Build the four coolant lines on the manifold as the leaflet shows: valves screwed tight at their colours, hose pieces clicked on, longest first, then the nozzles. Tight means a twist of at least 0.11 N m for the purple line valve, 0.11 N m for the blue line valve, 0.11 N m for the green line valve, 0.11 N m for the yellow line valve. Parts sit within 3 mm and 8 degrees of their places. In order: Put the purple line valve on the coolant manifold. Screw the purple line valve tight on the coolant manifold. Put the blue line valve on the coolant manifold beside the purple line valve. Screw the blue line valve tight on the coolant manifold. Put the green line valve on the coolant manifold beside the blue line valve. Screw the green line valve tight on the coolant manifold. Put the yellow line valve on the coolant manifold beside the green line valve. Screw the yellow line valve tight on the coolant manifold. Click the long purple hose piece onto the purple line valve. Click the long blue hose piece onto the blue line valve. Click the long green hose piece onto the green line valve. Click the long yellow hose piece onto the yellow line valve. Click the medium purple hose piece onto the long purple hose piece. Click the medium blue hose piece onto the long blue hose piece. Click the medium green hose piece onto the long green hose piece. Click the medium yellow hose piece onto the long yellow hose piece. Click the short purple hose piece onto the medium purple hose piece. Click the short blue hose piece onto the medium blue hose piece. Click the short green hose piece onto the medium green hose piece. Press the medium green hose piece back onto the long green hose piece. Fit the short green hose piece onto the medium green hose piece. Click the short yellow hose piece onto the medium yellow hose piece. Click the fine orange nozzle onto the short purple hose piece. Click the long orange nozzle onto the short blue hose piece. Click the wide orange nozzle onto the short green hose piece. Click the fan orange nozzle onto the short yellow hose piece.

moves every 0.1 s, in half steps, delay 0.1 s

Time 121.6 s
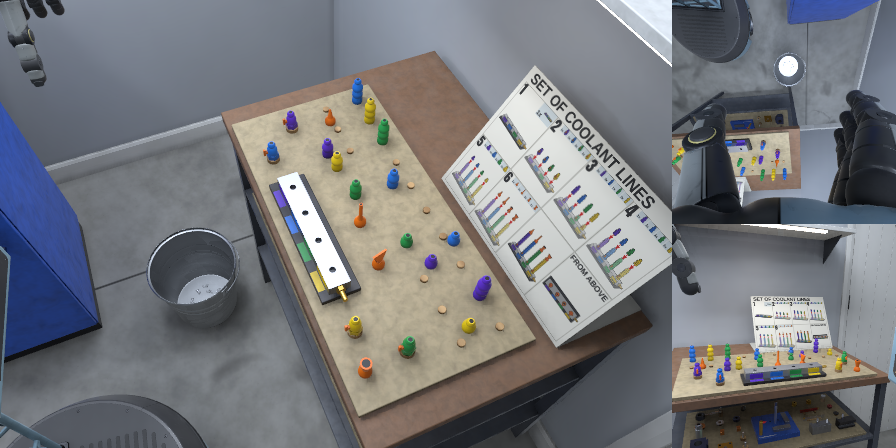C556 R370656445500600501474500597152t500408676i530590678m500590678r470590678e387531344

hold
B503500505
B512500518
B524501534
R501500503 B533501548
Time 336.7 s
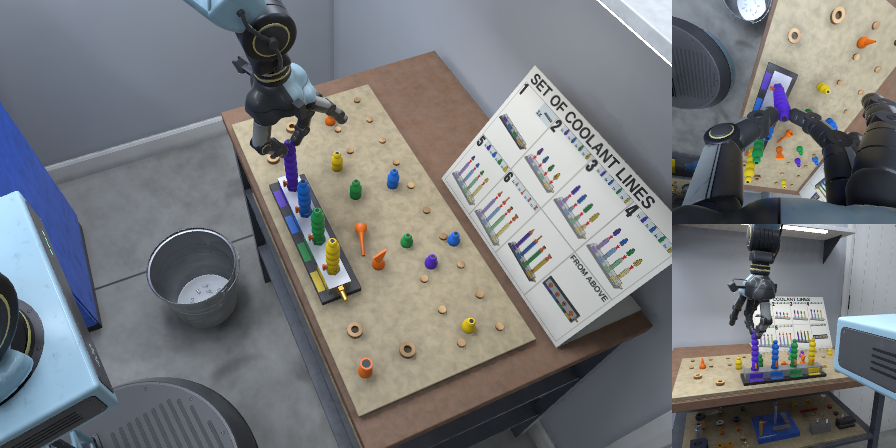C556 R476695418507599508572489568010t500481675i530606670m500515678r470606670e408537373

Rm500501500
Rt500499500
R501492498m500500499
R501482498t500499500m500501500
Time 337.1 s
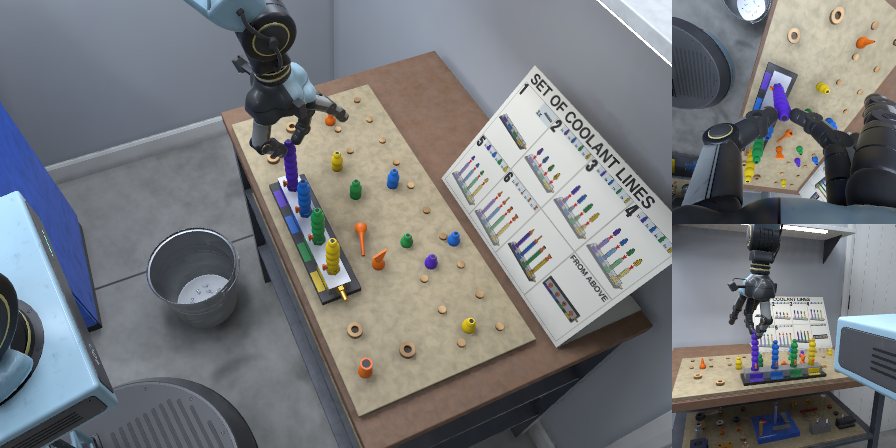C556 R476694418507599508572489568014t500479675i530609669m500517678r470609668e407536373

R512468501500496500500t500495500i500501499m500505500r500501499
R534456505500492500500t500490500i500508494m500509500r500508495e498492489
R564464510497484500500t500493500i500510492r500510493
R594490517497474500500i500511491r500510492
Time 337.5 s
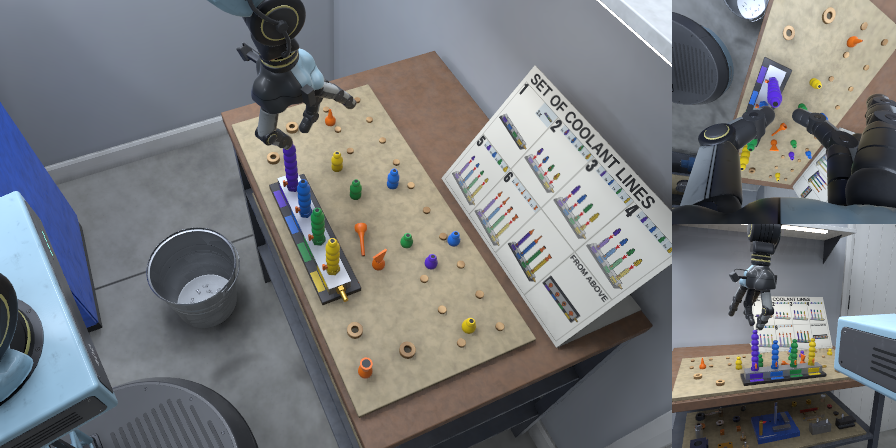C556 R481687419507599509569489571026t500473676i530613666m500523678r470614665e407535371

R616520521497470500500i500508493r500508494
R620540519496470502500i500506495r500506495
R613556519497472500500e595570543
R606568518500474500500e595576540
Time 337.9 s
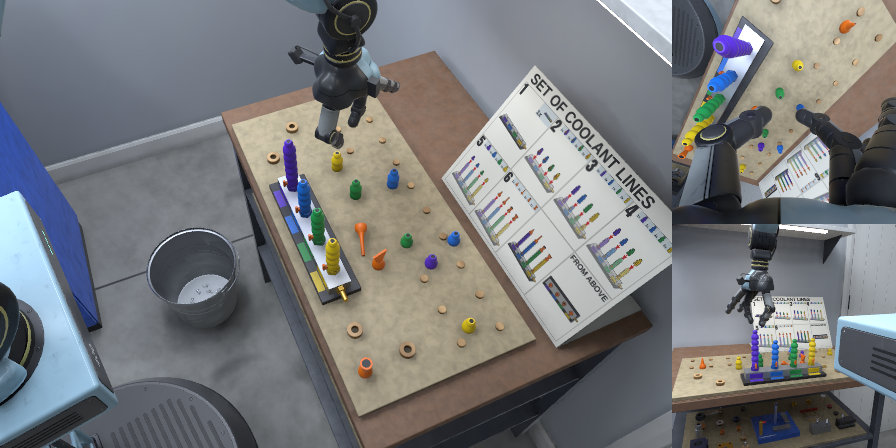C556 R509694423504600506550493586031t500471676i530624657m500526678r470622659e428548380

R593576516500476500500
R576578511500480500500r500503497
R556574509501486498500r500503497
R537564507501492498500r500503497
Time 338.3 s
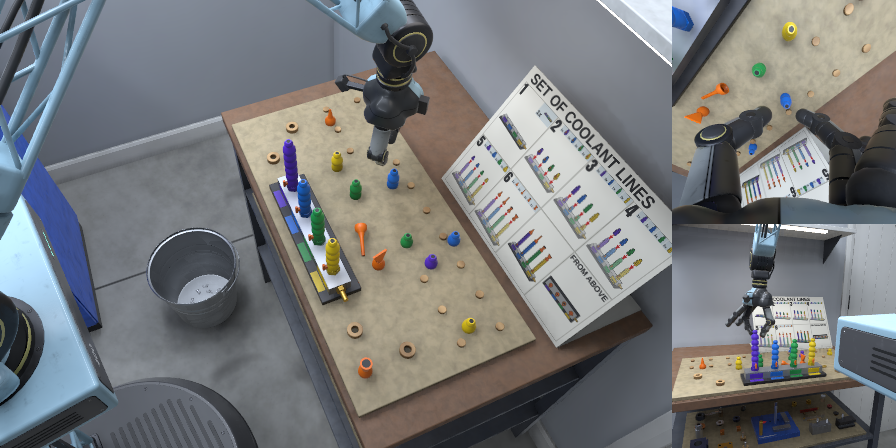C556 R524708425502600505537495593031t500471676i530625657m500526678r470619662e442560385

R521552505501494498500r500503497
R509538502r500503497
R503524500r500503497
hold
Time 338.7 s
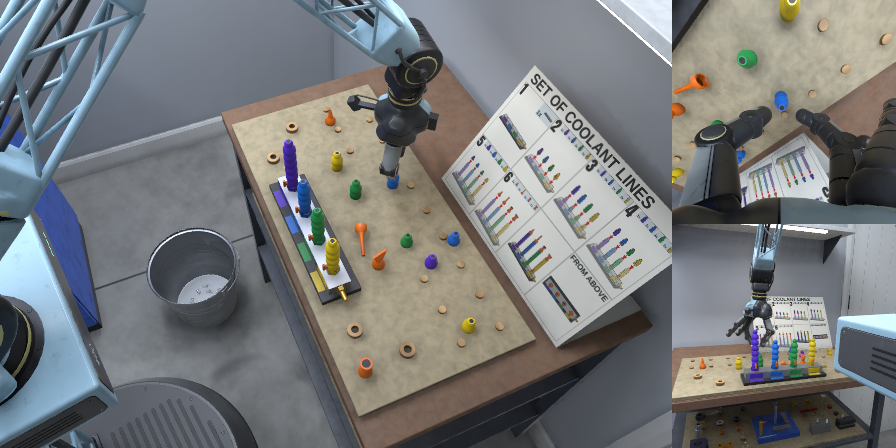C556 R528719426502600505534495594031t500471676i530625657m500526678r470617664e450569387

R500502500
hold
hold
R500508497
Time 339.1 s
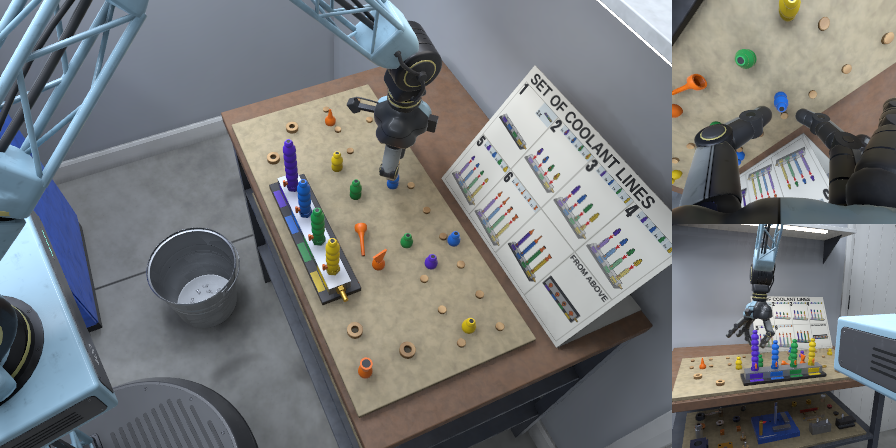C556 R529719426502600505534494594031t500471676i530625657m500526678r470616665e451570387

R498516496r500506495
R498528496
R498534499
R500530500r500505496
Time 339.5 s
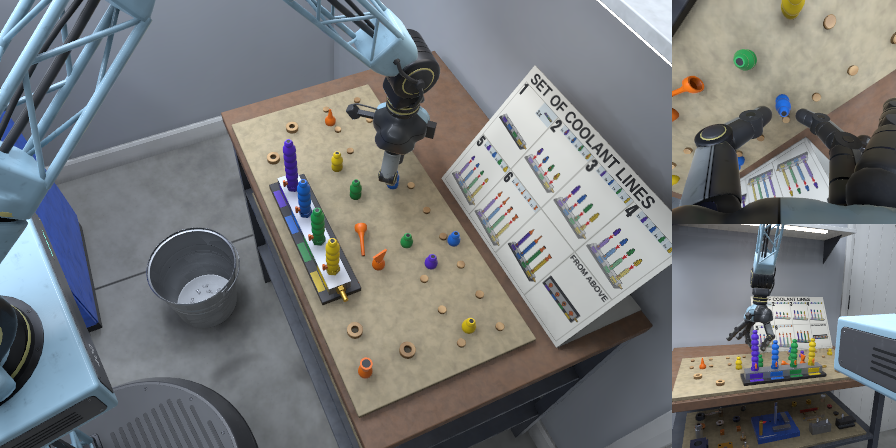C556 R528725426502600505534494594031t500471676i530625657m500526678r470618663e453573388

R500520500r500505496
R498510499r500505496
Rr500504496
hold
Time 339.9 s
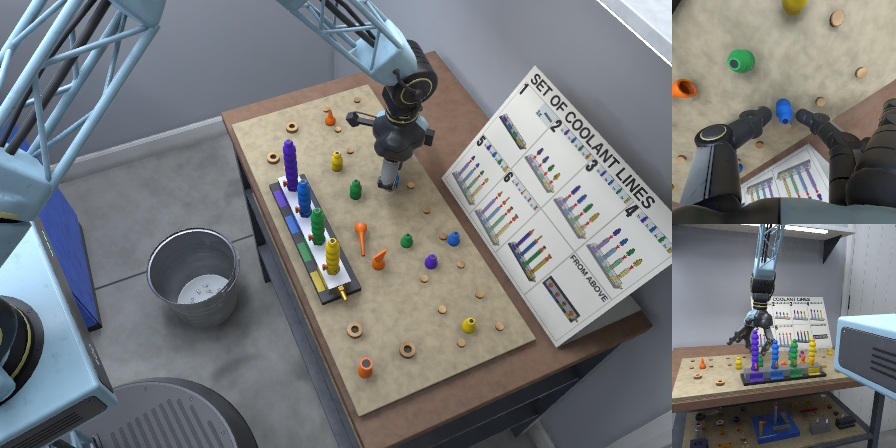C556 R528728426502600505534494594031t500471676i530625657m500526678r470623659e454574389

Rr500503497
Rt500501500m500498500r500503497
Rt500505500m500495500
Rt500508500m500492500
Rt500510500m500490500
Rt500502500m500496499
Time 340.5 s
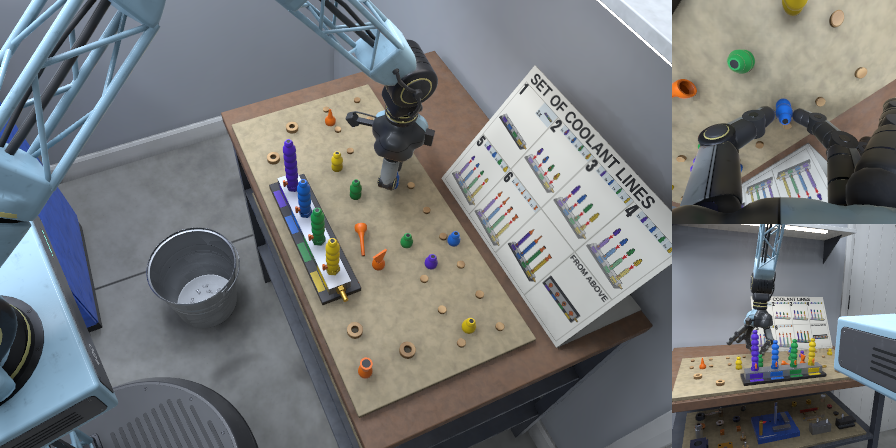C556 R528728426502600505534494594021t500476676i530625657m500521678r470621660e454574388

Rt500510496i500495504m500482493r500501499
Rt500520491i500493506m500468483r500498502
Rt500523489i500492506m500465481r500495504
R500498500t500519491i500492506m500473486r500494504
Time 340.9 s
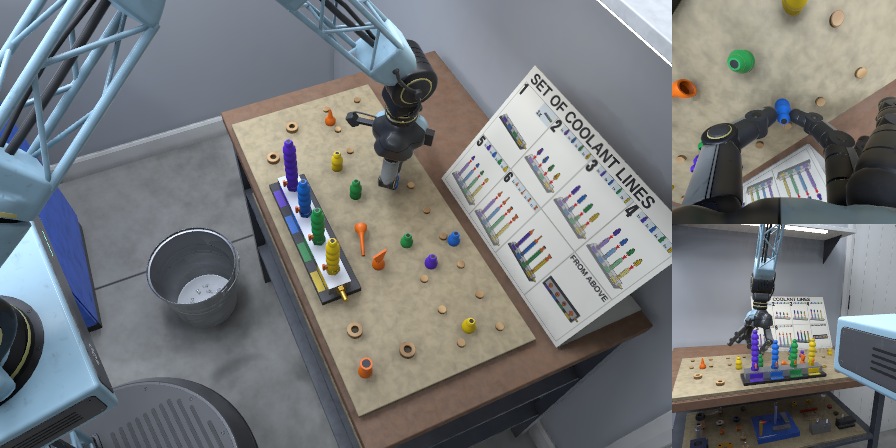C556 R528728426502600505534494594014t500479675i530620661m500516677r470619662e454574388

R500490500t500517493i500492506m500477490
R500476500t500513496i500493505m500482493r500496503e487488501
R497456498t500509497i500494504m500487495r500495503
R489438494t500507498i500498501m500491497r500496502
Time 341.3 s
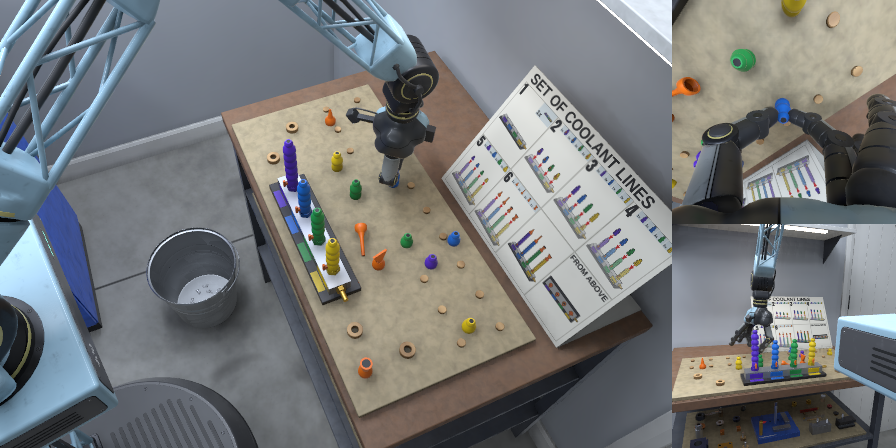C556 R528724426502600506534494594010t500481675i530610668m500515676r470613667e452573388

R478420486t500508497m500489496r500499500
R464410478500502500500
R447410471t500510497i500501499m500486495
R433414466499502502500t500511496i500501500m500485494e430424463
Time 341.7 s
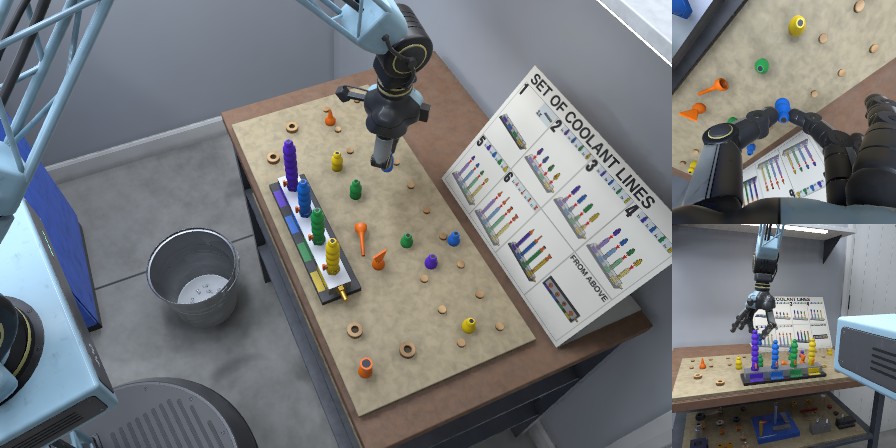C556 R522706422503600506534493594011t500481675i530609668m500515677r470610668e445560383

R424422459t500512496m500483494r500499501
R416432456499504502500t500513495i500499501m500482492
R414442452i500498501m500481492r500498501
R413452453498502503500t500514494i500498501m500479491r500498501
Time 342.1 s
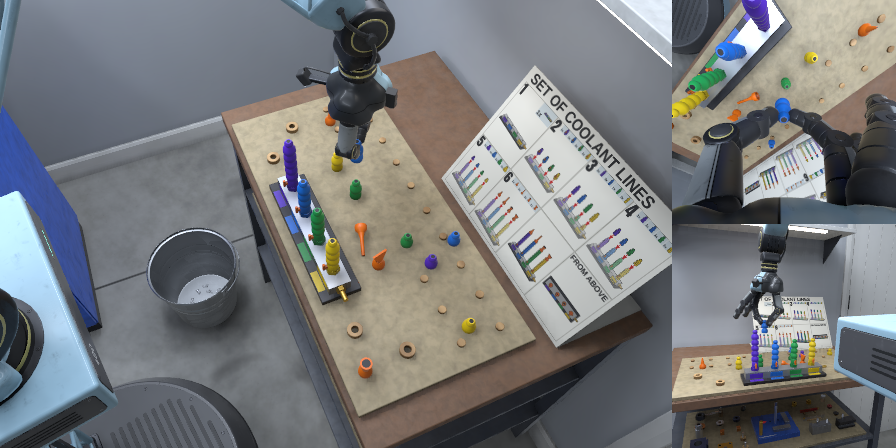C556 R505690414503600507536493593010t500481675i530610669m500515677r470609668e429543373

R419464458496502502500i500498501r500498501
R431476462497504500500t500515494i500498501m500478490r500498501e447464464
R444486468t500516493i500497502m500477489r500497502e460474473
R453494476t500517493i500497502m500476489r500497502e473482480
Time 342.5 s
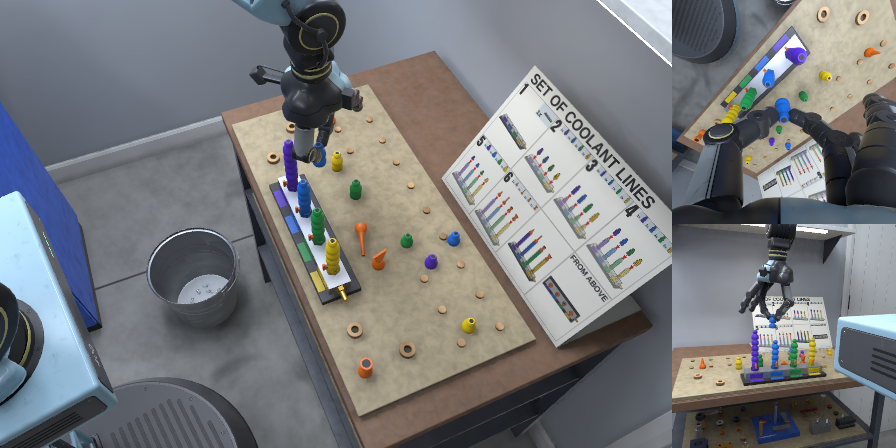C556 R489683405503600506538493592010t500481675i530607670m500515677r470607670e416532362

R469502485i500497502m500475488r500497502
R483508490t500518492i500497502m500473487r500497502
R492506497499500502500
Rt500519492i500497501m500471486r500497501
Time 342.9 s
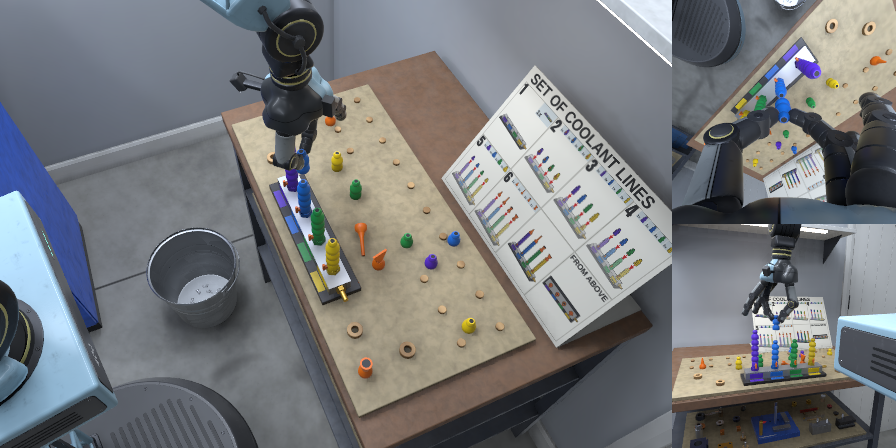C556 R483683402503600506538494592009t500482675i530603672m500515677r470603672e412529358

Rt500520491m500471485r500497501
Ri500497501m500470484r500497501
R500502500t500521490i500497501m500469484r500498502
R500508500t500522490i500497502m500468483r500497502
R500514500t500523489i500497502m500467482r500497502
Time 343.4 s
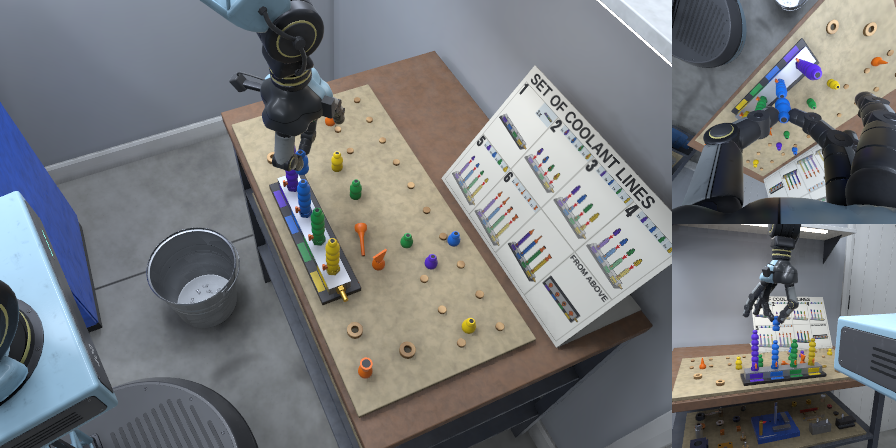C556 R483684402503600505538494592009t500482675i530599674m500515677r470600674e412529359

R500526500
R503534500t500522489i500497501r500497501
R503534500
R500528500
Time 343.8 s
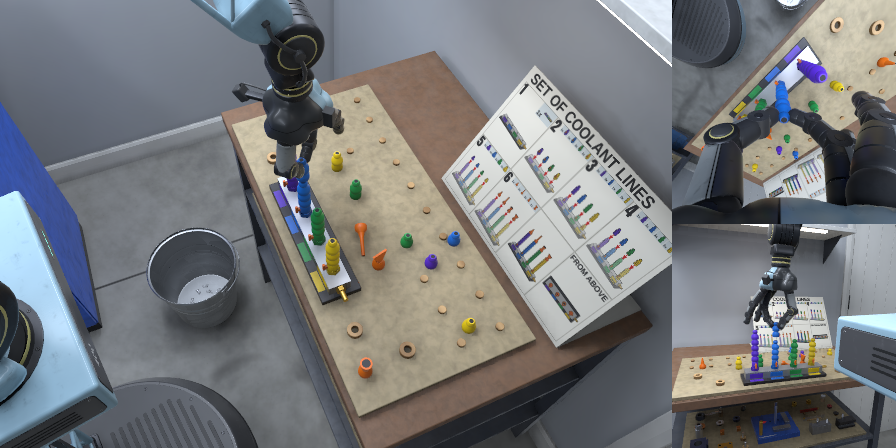C556 R483690402502600505539494592009t500482675i530596676m500515677r470596676e415531362

R498522499
R500518500
R502516501
R500516500
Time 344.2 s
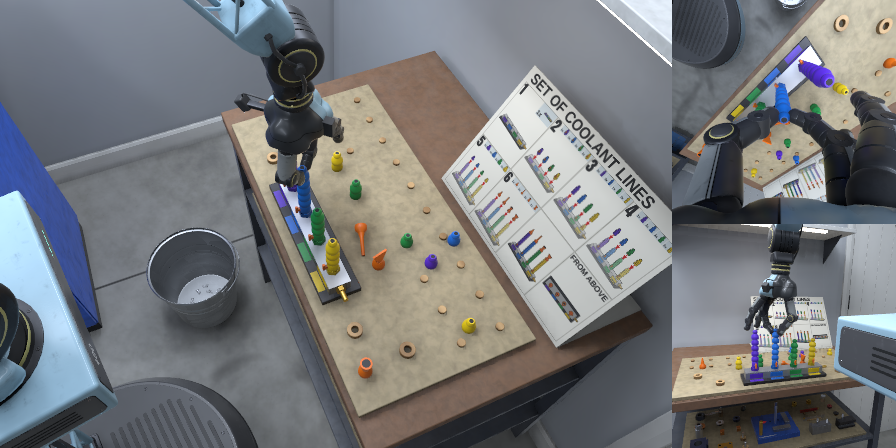C556 R483695402502600505538494592009t500482674i530595676m500515677r470595676e418534364

R498518499t500522489m500466481
R500522500t500523489m500464481
R500522500t500524489m500462479
Rt500524489m500461478
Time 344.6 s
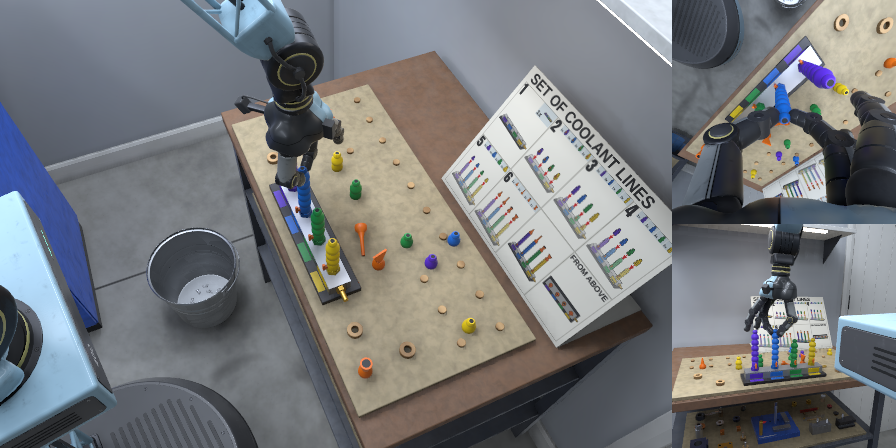C556 R483695402503600506538494592008t500483674i530595676m500515676r470595676e419534365

R500514500
R500506500
R500498500
R500492500
R500490500
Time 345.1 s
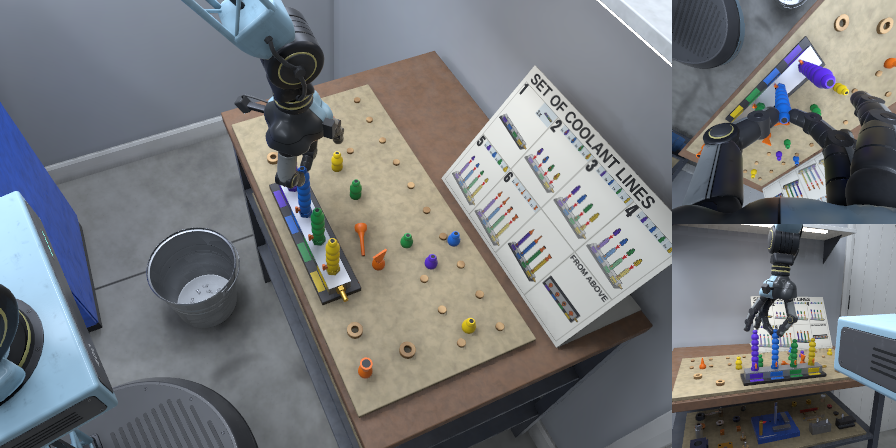C556 R483695402502600505538494592009t500482674i530595676m500515676r470595676e418534365

hold
R501492498
Rm500463479
Rt500519492m500472486
Rt500506498m500490496
R500494500t500499500m500499500
Rm500500499
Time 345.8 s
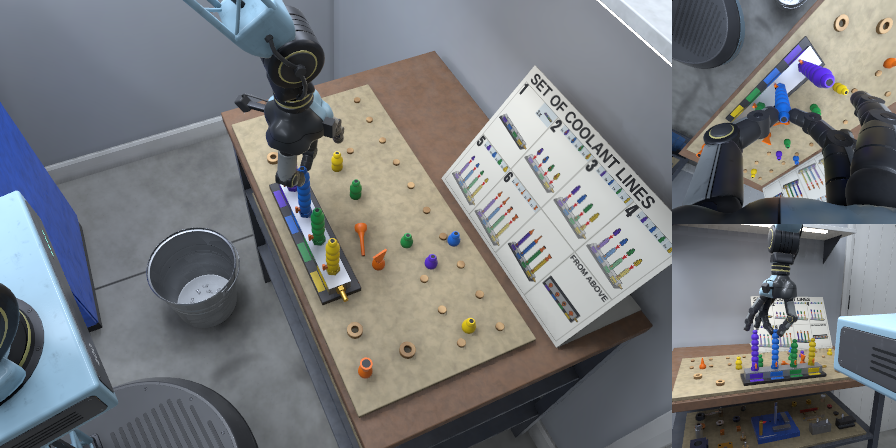C556 R483695402502600505538494592012t500481675i530595676m500516678r470595676e418534364

R500494497t500500499m500500499
R500486497t500500499m500500499
R502474501t500498499m500502499
R514460511t500492500i500510495m500507500r500510495
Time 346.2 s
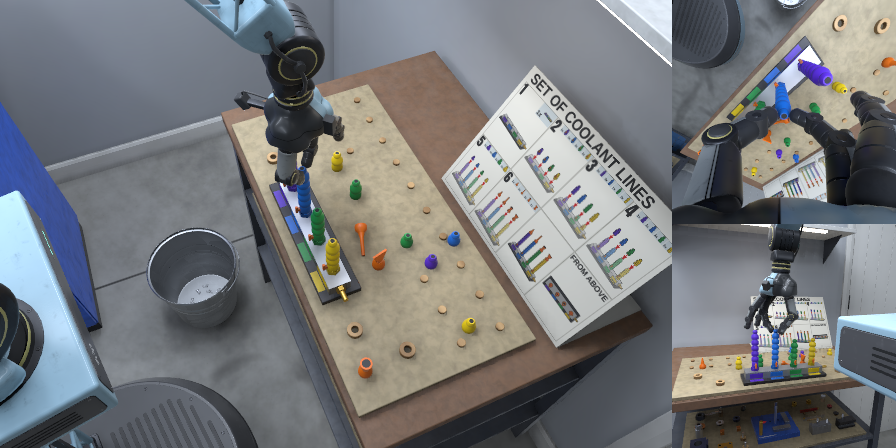C556 R483692402503600505539494592014t500480675i530595676m500517677r470595676e417533363

R529458521499502502500t500492501i500517491m500509501r500519489e490500503
R556492539i500517490r500520488e517524535
R575534553500502500500i500516489r500518488
R578570555500504500500i500513491r500511492
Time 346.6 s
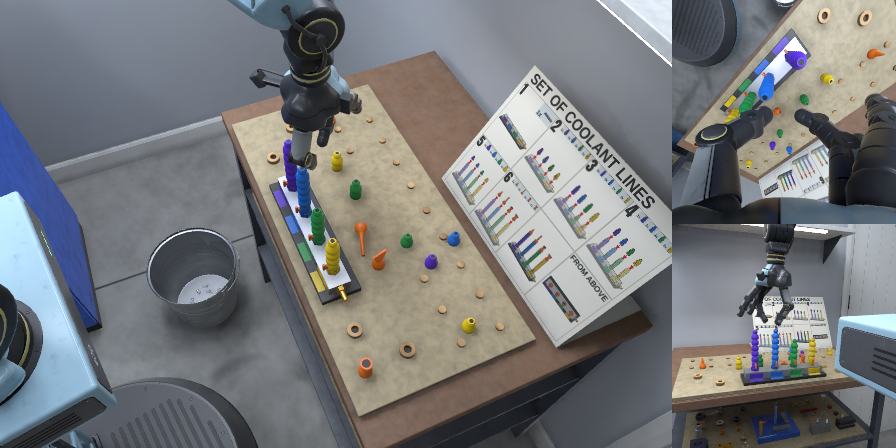C556 R492688408502600505539494592029t500472675i530611667m500525678r470614665e417534365

R567586547i500509493r500508494
R551588535i500506495
R538586526
R525576516i500503497r500501499
